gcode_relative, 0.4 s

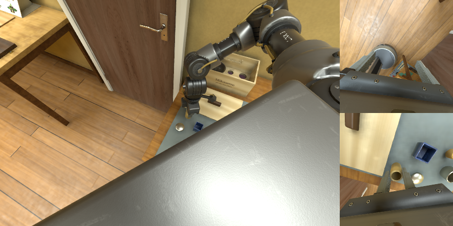R 377 -299 60, 0 0 -100, -92 38 0, 31. L 411 371 318, 0 0 -100, 84 -54 0, 110. Base. Head -30 62. Camera 106 -32 739, 41 -23 -88, -50 -87 0

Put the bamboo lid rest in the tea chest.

T1 G91 G1 X0.0 Y-0.4 Z10.5 A0.0 B0.0 C0.0 S0.0
